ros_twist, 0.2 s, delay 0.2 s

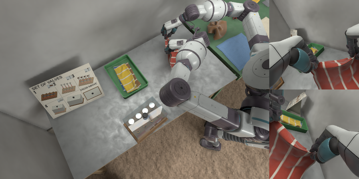R 761 -313 172, 18 11 -98, 87 44 21, 0, tips 20 46 153, 31 62 155, 5 61 154. L 684 -160 220, 32 -9 -94, -87 -42 -25, 0, tips 20 -50 153, 30 -59 154, 5 -61 155. Base. Camera 519 630 1268, 23 -36 -91, -91 -42 -6

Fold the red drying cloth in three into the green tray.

right_twist: {linear: {x: 0.052, y: 0.031, z: -0.062}, angular: {x: -0.04, y: 0.02, z: 0.02}}
right_gripper: {position: 0.000}
right_thumb: {thumb_x: 0.000, thumb_y: 0.000, thumb_z: 0.000}
right_index: {index_x: 0.000, index_y: 0.000, index_z: 0.000}
right_middle: {middle_x: 0.000, middle_y: 0.000, middle_z: 0.000}
left_twist: {linear: {x: 0.069, y: 0.040, z: -0.076}, angular: {x: 0.05, y: 0.03, z: -0.08}}
left_gripper: {position: 0.000}
left_thumb: {thumb_x: 0.000, thumb_y: 0.000, thumb_z: 0.000}
left_index: {index_x: 0.000, index_y: 0.000, index_z: 0.000}
left_middle: {middle_x: 0.000, middle_y: 0.000, middle_z: 0.000}
cmd_vel: {linear: {x: 0.000, y: 0.000}, angular: {z: 0.00}}
